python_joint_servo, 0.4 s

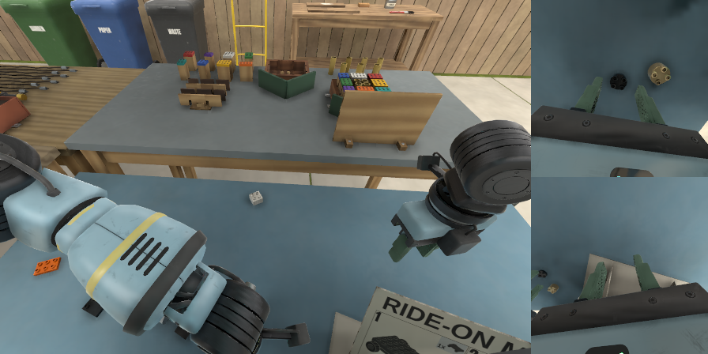R joints 125 70 -97 137 91 -88 -116, 355 -283 922, 0 0 -100, 5 -100 0, 45. L joints 118 8 -117 128 72 -69 14, 269 20 784, 0 0 -100, -94 33 0, 54. Torso joints 395. Base. Head -7 46. Camera 199 -10 1300, 69 -8 -72, -12 -99 0
right.servo_j([2.177, 1.218, -1.690, 2.393, 1.596, -1.538, -2.022])
right.gripper.move(0.045)
left.servo_j([2.057, 0.144, -2.049, 2.235, 1.258, -1.197, 0.242])
left.gripper.move(0.054)
torso.move(0.395)
base.move(0.000, 0.000, 0.000)
head.move(-0.120, 0.799)

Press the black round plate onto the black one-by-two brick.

right.servo_j([2.176, 1.214, -1.691, 2.393, 1.595, -1.539, -2.020])
left.servo_j([2.048, 0.142, -2.058, 2.225, 1.248, -1.192, 0.239])
head.move(-0.118, 0.798)
